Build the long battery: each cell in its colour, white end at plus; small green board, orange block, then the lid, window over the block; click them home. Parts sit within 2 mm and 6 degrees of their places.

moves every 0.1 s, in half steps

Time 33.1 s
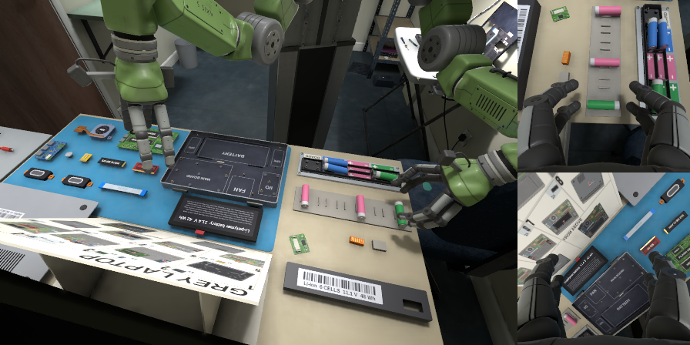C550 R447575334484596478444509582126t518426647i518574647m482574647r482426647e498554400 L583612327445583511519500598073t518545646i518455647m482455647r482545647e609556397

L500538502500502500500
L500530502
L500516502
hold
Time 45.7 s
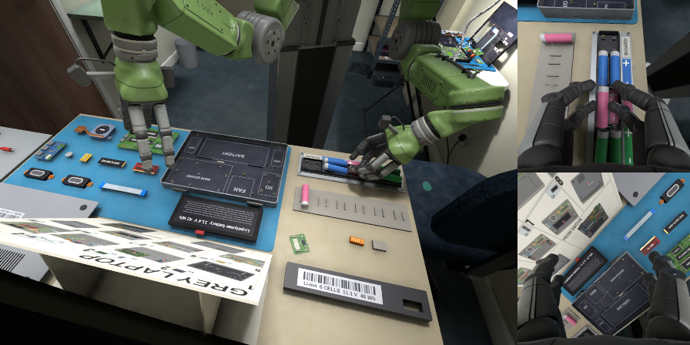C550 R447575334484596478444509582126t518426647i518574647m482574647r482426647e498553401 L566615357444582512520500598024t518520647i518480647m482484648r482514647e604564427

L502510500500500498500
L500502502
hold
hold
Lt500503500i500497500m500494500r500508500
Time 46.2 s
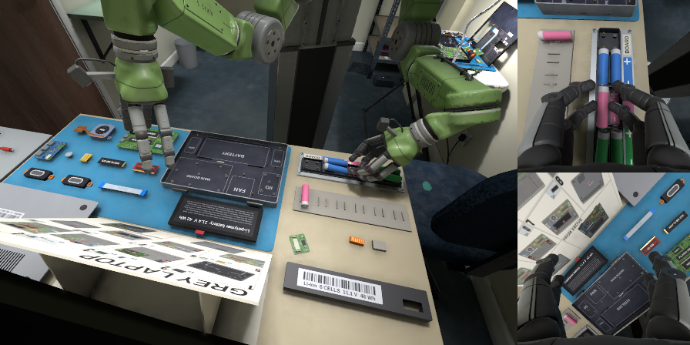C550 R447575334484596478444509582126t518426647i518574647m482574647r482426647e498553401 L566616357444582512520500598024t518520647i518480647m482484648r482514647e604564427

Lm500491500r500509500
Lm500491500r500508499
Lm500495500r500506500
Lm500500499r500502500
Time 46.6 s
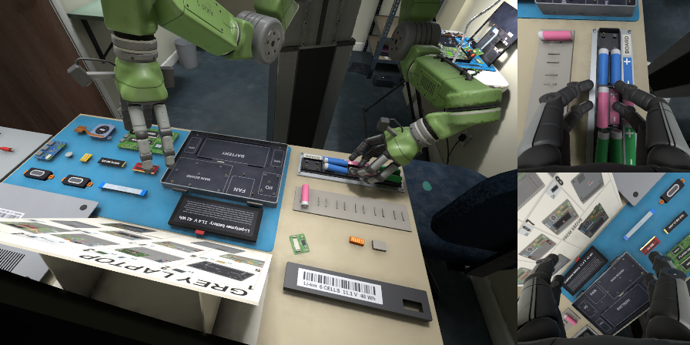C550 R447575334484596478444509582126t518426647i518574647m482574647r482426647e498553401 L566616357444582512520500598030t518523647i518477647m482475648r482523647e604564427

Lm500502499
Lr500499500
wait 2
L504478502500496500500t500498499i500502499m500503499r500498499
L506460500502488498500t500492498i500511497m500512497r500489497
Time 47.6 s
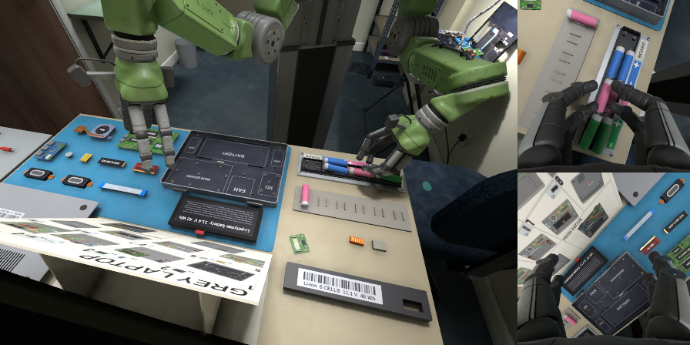C550 R447575334484596478444509582126t518426647i518574647m482574647r482426647e498553401 L571611355453588499482492598019t518518646i518483645m482483646r482517645e604563432

L526500490512440480500
L526502492512440480500i500498501r500502501
L526502492512440480500
Re500498500 L524500490512440478500e498500500
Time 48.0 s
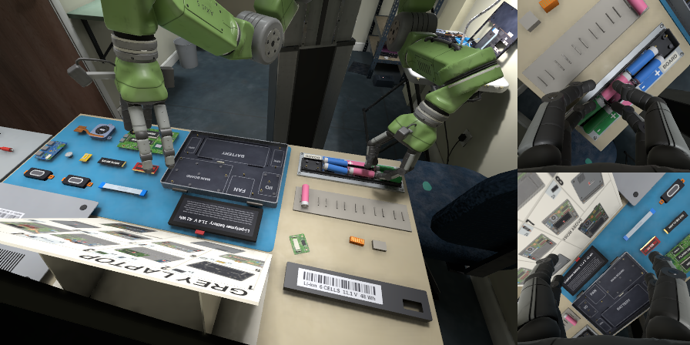C550 R447575334484596478444509582126t518426647i518574647m482574647r482426647e498553400 L577611352470595490439489579023t518519647i518480646m482481647r482520647e604561435

L524500490512442478500
L524500490512442480500
L524500492510440480500
L524502492510444480500
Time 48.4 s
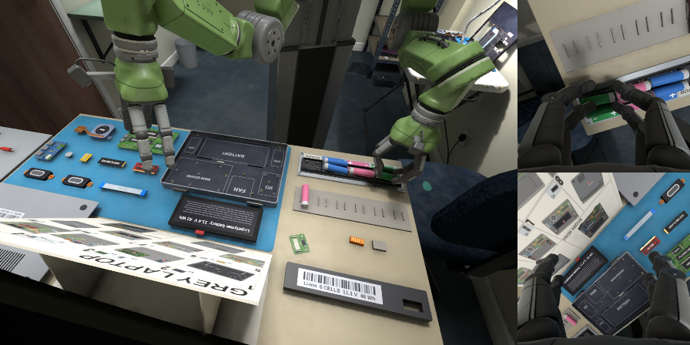C550 R447575334484596478444509582126t518426647i518574647m482574647r482426647e498553401 L582612349490599489411496545023t518519647i518480646m482481647r482520647e603560432

L518508494508458486500
L512512496506472492500
L506512500502482496500
L504510500500488498500
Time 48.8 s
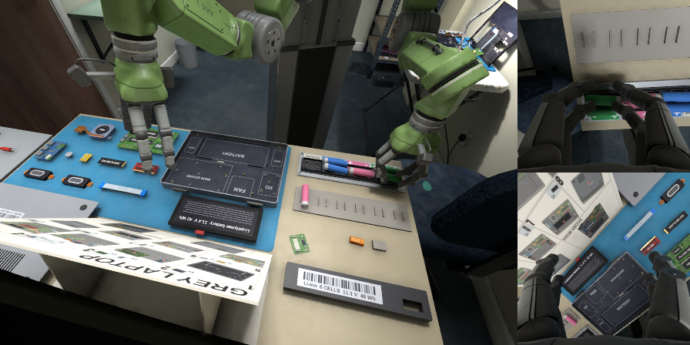C550 R447575334484596478444509582126t518426647i518574647m482574647r482426647e498553401 L585614348498600491403500526023t518520647i518480646m482481647r482520647e602559429

L502510502500490500500
L502512502500490500500
L502518502500492500500
L502522502m500499500
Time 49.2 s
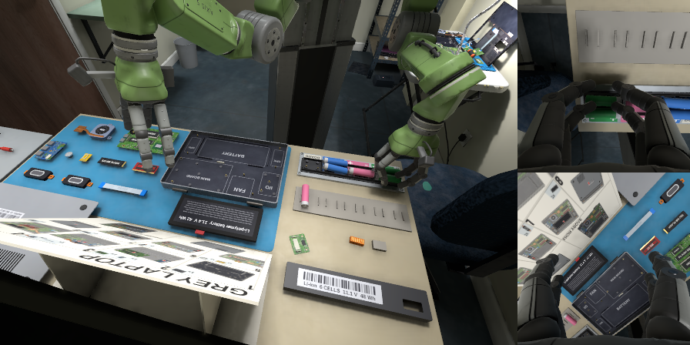C550 R447575334484596478444509582126t518426647i518574647m482574647r482426647e498553401 L585616348499600491402500520023t518520647i518480646m482481646r482520646e602559428

L502520504
hold
L502514504
hold
L502512504m500499502r500501502
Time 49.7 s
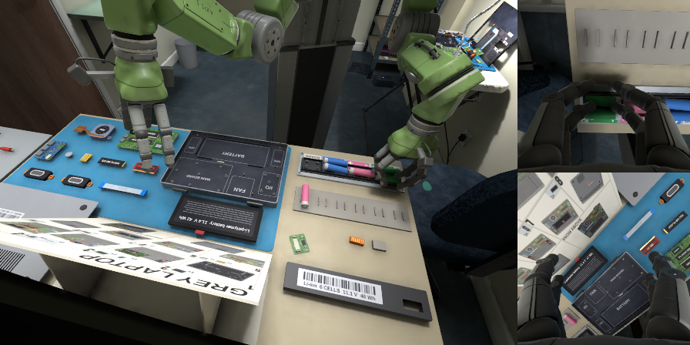C550 R447575334484596478444509582126t518426647i518574647m482574647r482426647e498553401 L585616348499600492402500520023t518520647i518480646m482481646r482519646e602560428

L504494508
L504478516m500498502
L504478524
L506494534m500501499r500499499
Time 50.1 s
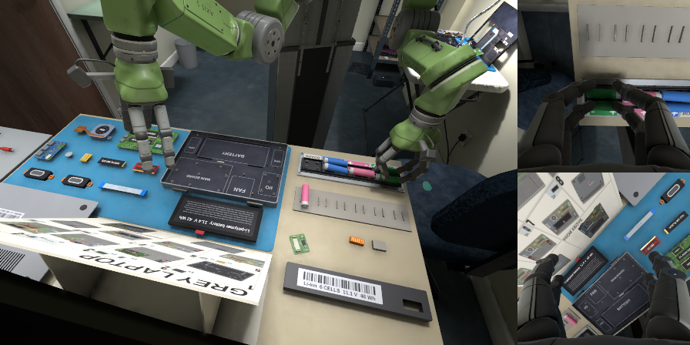C550 R447575334484596478444509582126t518426647i518574647m482574647r482426647e498553401 L586613350498600492402500520023t518520647i518480646m482479648r482521647e603559431

L506510526
L502516510
L502520502
L502526502
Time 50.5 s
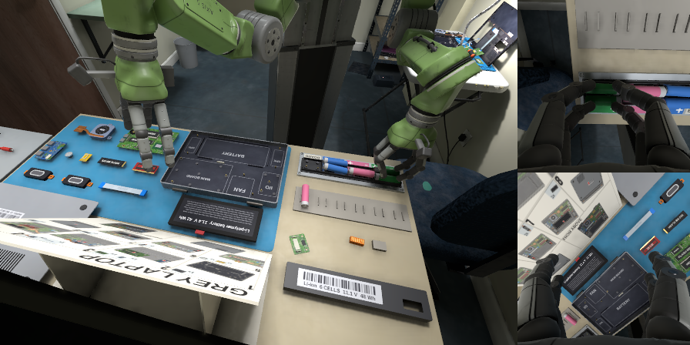C550 R447575334484596478444509582126t518426647i518574647m482574647r482426647e498553401 L586616354498600491402500520023t518520647i518480646m482480646r482520646e604559434

hold
Lr500500501
hold
Lm500501501
L500512502r500500502
L500492502
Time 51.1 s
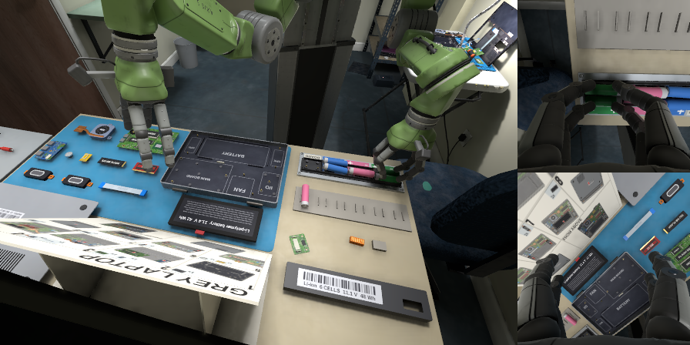C550 R447575334484596478444509582126t518426647i518574647m482574647r482426647e498553401 L586616353499600492402500520023t518520647i518480646m482480646r482520646e603560434

L490472502
L452470495
L418486493r500500499
L418502493
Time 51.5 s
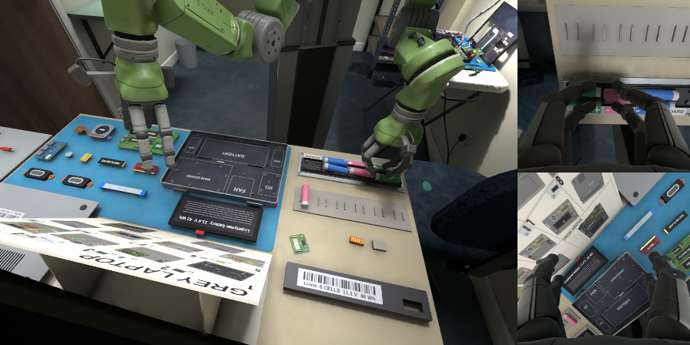C550 R447575334484596478444509582126t518426647i518574647m482574647r482426647e498553401 L574612352499600492402501520023t518520647i518480646m482481647r482520647e602558431

L438508495r500500499
L466514498m500499500
L492520502
L502522502
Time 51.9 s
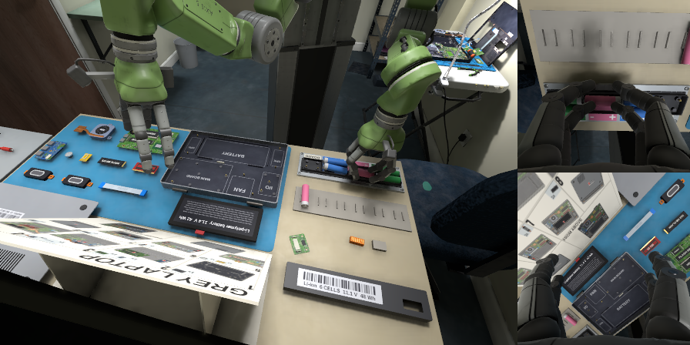C550 R447575334484596478444509582126t518426647i518574647m482574647r482426647e498553401 L568615351499600491402500520023t518520647i518480646m482480646r482520646e600558427

L504526504
L504524504
Lm500500501r500500501
hold
Lr500500502
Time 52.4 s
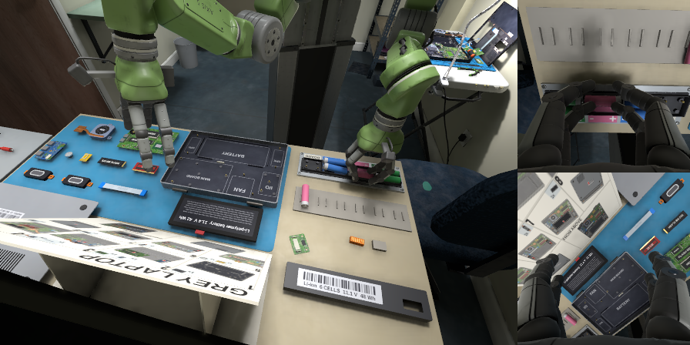C550 R447575335484596478444509582126t518426647i518574647m482574647r482426647e498553401 L568616352499600492402500520023t518520647i518480646m482480646r482520646e599558427

L504510502
L502492502
L494474504m500500501r500501502
L456470511
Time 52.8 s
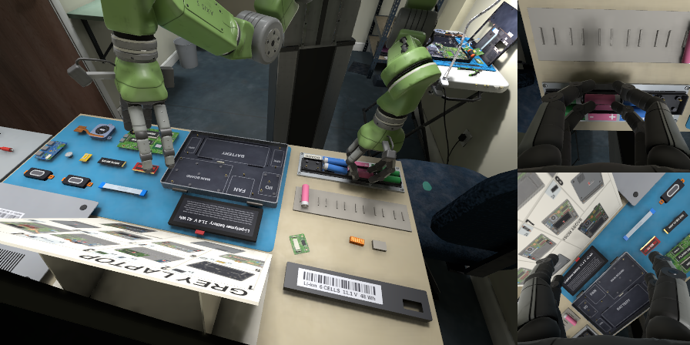C550 R447575334484596478444509582126t518426647i518574647m482574647r482426647e498553401 L568615352498600492402500520023t518520647i518480646m482480647r482520647e599557427

L422484519r500500499
L422500519
L444510515
L472516508
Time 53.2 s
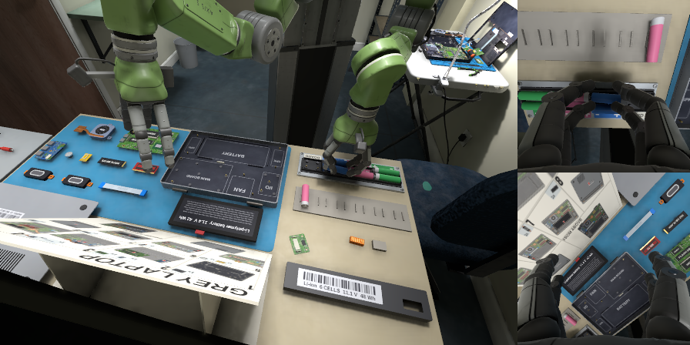C550 R447575334484596478444509582126t518426647i518574647m482574647r482426647e498553401 L552613355499600491402501520023t518520647i518480646m482480647r482520647e595556425

L492520504
L502522502
L506526504
L506520504r500502502
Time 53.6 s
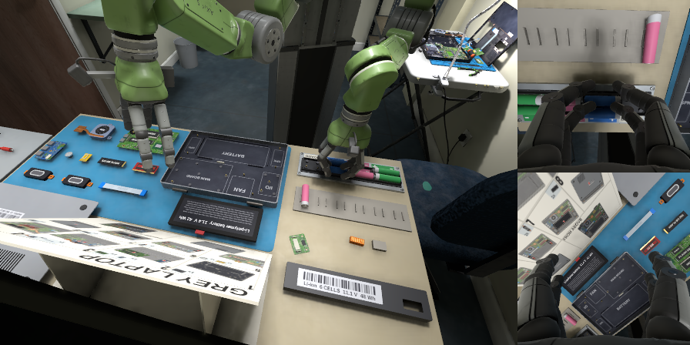C550 R447575334484596478444509582126t518426647i518574647m482574647r482426647e498553401 L551616355498600491402500520023t518520647i518480646m482481646r482519646e595557424

L504516504
Lr500502502
hold
L504512504m500499501
L506492506
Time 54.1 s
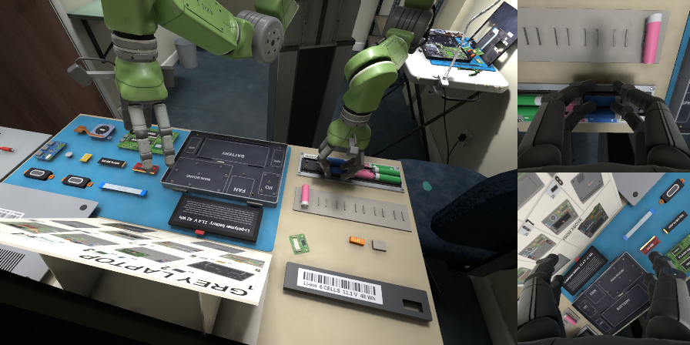C550 R447575334484596478444509582126t518426647i518574647m482574647r482426647e498553401 L551616355498600492402500520023t518520647i518480646m482480646r482519646e595557424

L506474510
L506476522
L508496538r500499499
L508512532
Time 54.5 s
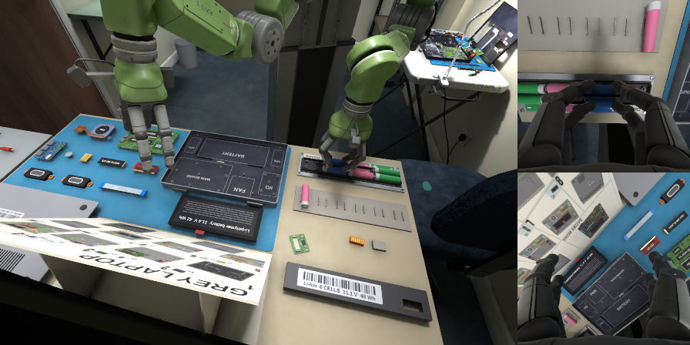C550 R447575334484596478444509582126t518426647i518574647m482574647r482426647e498553401 L552614360498600491402500520023t518520647i518480646m482480647r482520647e597556428

L504518512
L502522502
L502526500m500501500
L504524500
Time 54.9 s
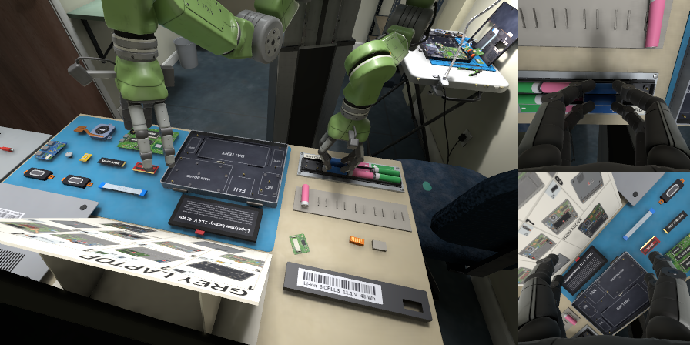C550 R447575335484596478444509582126t518426647i518574647m482574647r482426647e498553401 L552616361498600491402500520023t518520647i518480646m482479646r482520646e597557429

Lm500502500
hold
hold
L500498498496500500500m500502501r500500501
L494482492492500502500
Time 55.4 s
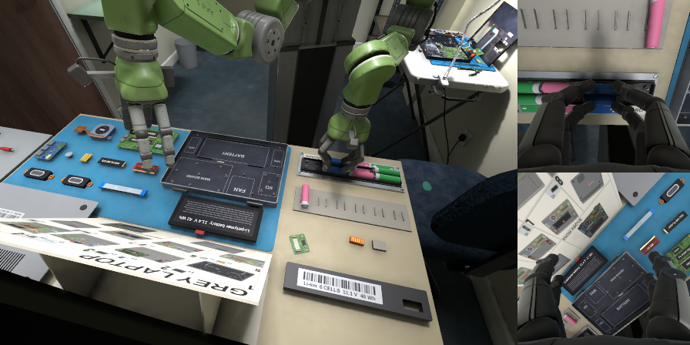C550 R447575334484596478444509582126t518426647i518574647m482574647r482426647e498553401 L552616360499600490402500520023t518520647i518480646m482480647r482520647e597557429

L478480476482498504500
L464486462472498504500m500500499
L456492457468498506500m500499500
L451492455466498506500m500499500
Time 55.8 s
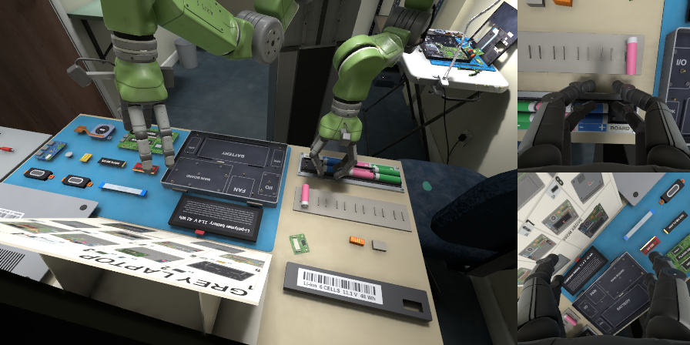C550 R447575334484596478444509582126t518426647i518574647m482574647r482426647e498553401 L544613351495596472402501518023t518520647i518480646m482481646r482520647e596558429

L451494453464496506500
L453496453464496506500
L455496455466498506500
L460496458468498506500
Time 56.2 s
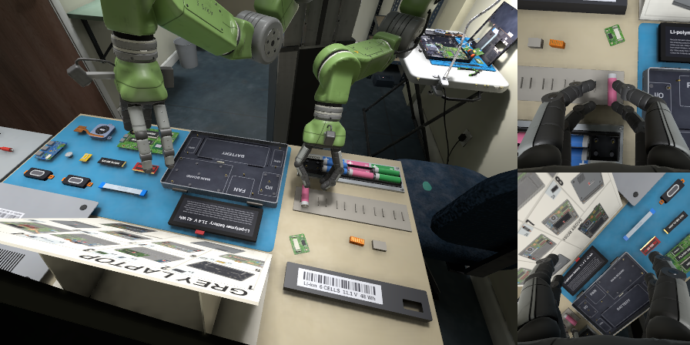C550 R447575334484596478444509582126t518426647i518574647m482574647r482426647e498553401 L534612340493586449401501516023t518520647i518480646m482480647r482520647e593560427

L470496468476498506500
L480496480484498504500
L490496490490500502500
hold
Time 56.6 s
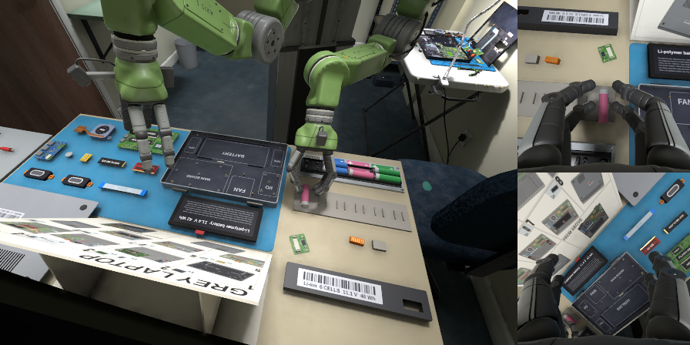C550 R447575334484596478444509582126t518426647i518574647m482574647r482426647e498553401 L529611336491580441401500515023t518520647i518480646m482480647r482520647e591561426

hold
hold
hold
L500516500
L500532498
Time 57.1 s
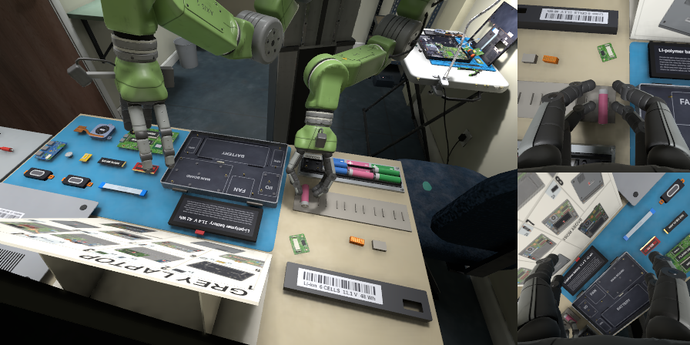C550 R447575334484596478444509582126t518426647i518574647m482574647r482426647e498553401 L529614336491580441401500515023t518520647i518480646m482480647r482520647e591562426

L500538498
L502532502
L502518504
hold
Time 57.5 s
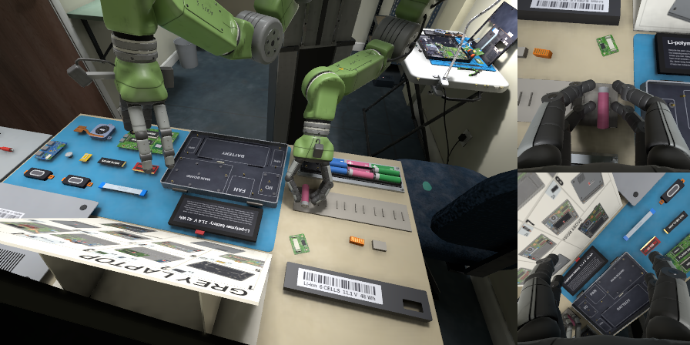C550 R447575334484596478444509582126t518426647i518574647m482574647r482426647e498553401 L529619335491580440401500515023t518520647i518480646m482480647r482520647e591563426

L500500502
hold
hold
Lm500508500r500502500
Lm500510499r500491500
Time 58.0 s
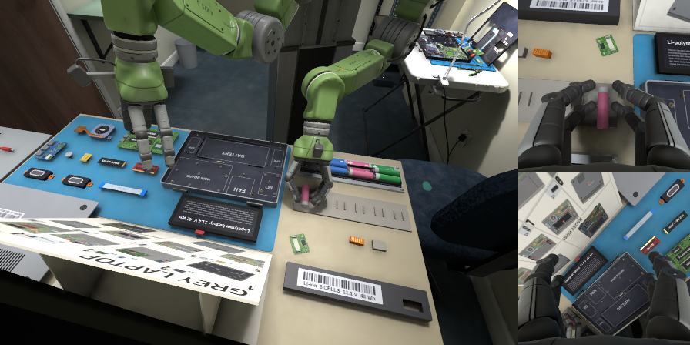C550 R447575334484596478444509582126t518426647i518574647m482574647r482426647e498553401 L529619335491580440401500515023t518520647i518480646m482483647r482520647e590563426

Lm500509500r500490499
Lm500510498
Lm500512497
hold
